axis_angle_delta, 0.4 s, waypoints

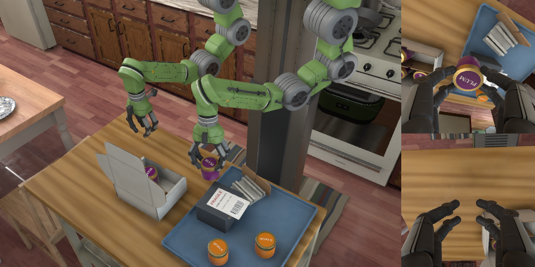R 426 -298 124, 0 0 -100, 0 100 0, 30, tips 18 -23 146, 18 23 146, -18 23 147, -18 -23 147. L 460 31 168, 14 10 -98, -35 93 4, 43, tips 19 29 146, 18 -30 146, -18 -29 146, -18 29 146. Base. Camera 1089 517 1004, -58 -47 -67, -60 80 -4

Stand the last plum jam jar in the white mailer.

right position: 0.0 -0.1 0.0; gripper: 3.0; thumb: 0.0 0.0 0.0; index: 0.0 0.1 0.0; middle: 0.0 0.0 0.0; ring: 0.0 0.0 0.0
left position: 7.2 -14.5 -2.5; rotation: 0.07 -0.01 -1.00 18.1; gripper: 2.9; thumb: 0.0 -1.5 -0.4; index: 0.0 2.3 -0.7; middle: 0.0 2.2 -0.7; ring: 0.0 -2.2 -0.7
base: 0.0 0.0 0.0
